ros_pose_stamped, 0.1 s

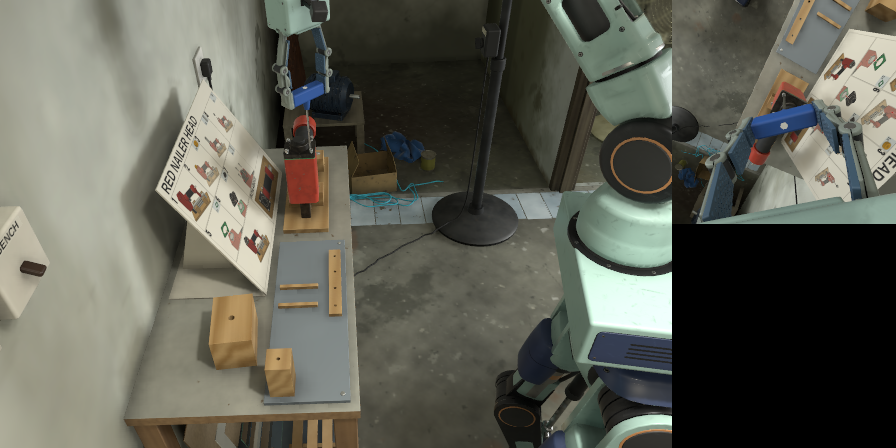R 549 -278 329, 0 -1 -100, 58 82 -1, 75. Base. Camera 293 633 783, 17 -75 -64, -98 -19 -4
pose: {position: {x: 0.5487, y: -0.2781, z: 0.3293}, orientation: {x: -0.303, y: -0.953, z: 0.004, w: 0.001}}
gripper: {position: 0.0747}
base: {forward: 0.0000, left: 0.0000, turn_left: 0.000}

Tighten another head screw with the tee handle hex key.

pose: {position: {x: 0.5478, y: -0.2778, z: 0.3243}, orientation: {x: -0.303, y: -0.953, z: 0.004, w: 0.001}}
gripper: {position: 0.0650}
base: {forward: 0.0000, left: -0.0001, turn_left: 0.000}
